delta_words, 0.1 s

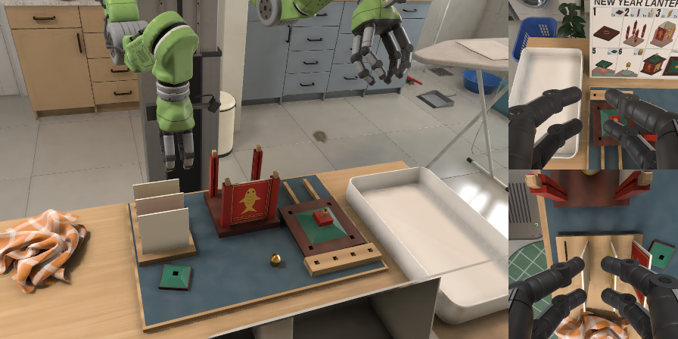R -123 486 685, 1 100 0, 33 0 -94, 15, tips 18 -16 146, 18 16 146, -18 16 146, -18 -15 146. L 282 288 746, 21 76 -61, -94 0 -33, 22, tips 18 18 146, 18 -19 146, -18 -19 146, -18 19 146. Base. Camera 679, 5 59 81, 100 -8 0

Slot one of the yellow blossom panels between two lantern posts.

R left 31 down 15 near 1 tipleft 1 open 1t500500500i500501500m500500500r500501500 L tipaway 0t500500500i500500500m500500500r500500500 B500500500
